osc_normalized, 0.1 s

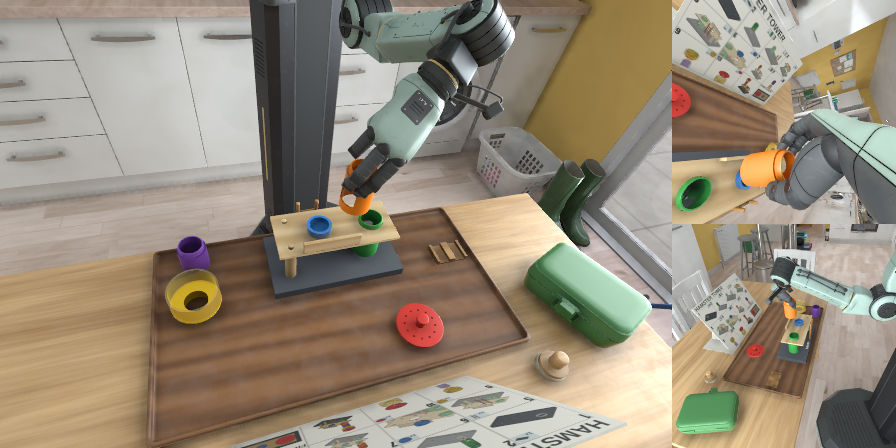R 429 -258 274, -44 -21 -87, 42 -91 1, 48, tips 20 22 149, 31 89 150, 9 88 150, -13 52 67. Base. Camera 748 -624 659, -49 48 -73, 63 77 9

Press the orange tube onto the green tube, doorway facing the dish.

[-0.012, 0.089, -0.079, 0.002, -0.004, -0.111, 0.43, 0.000, 0.000, 0.000, 0.000, 0.000, 0.000, 0.000, 0.000, 0.000, 0.000, 0.000, 0.000, 0.000, 0.000, 0.000]
